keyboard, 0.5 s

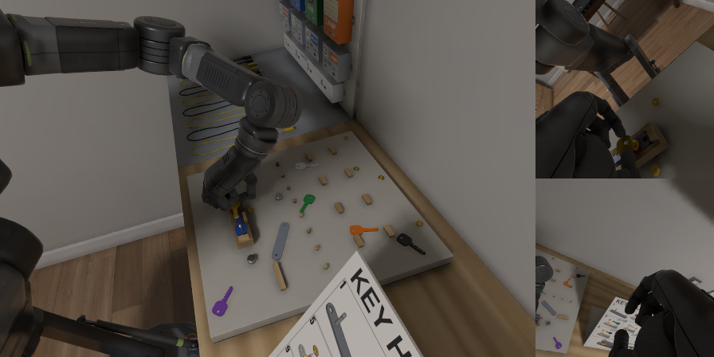R -175 -29 249, 0 100 0, 100 0 1, 11, tips 18 29 106, 17 65 108, 6 44 74, -10 40 66, -21 39 60. L -122 472 410, 3 100 -10, 97 -1 24, 9, tips 18 -30 107, 18 -63 108, 6 -45 63, -10 -43 56, -22 -42 50. Base. Camera 533, -8 70 71, 99 12 0

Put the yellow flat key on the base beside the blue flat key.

L> f12 i4 j1 x9
